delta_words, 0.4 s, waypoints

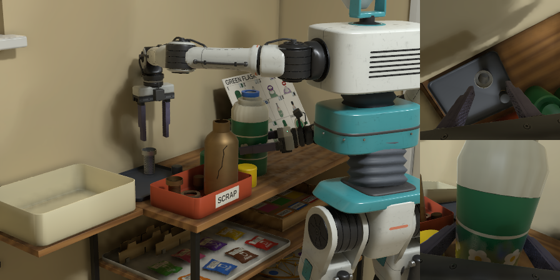R 114 632 2169, -98 18 6, 6 0 100, 123. L -178 587 2128, 1 100 -1, 84 0 54, 72. Base. Camera 725, 0 27 96, 100 0 0

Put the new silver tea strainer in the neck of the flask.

R right 1 tipaway 0 close 10 L left 19 down 26 away 1 ccw 8 B500500500
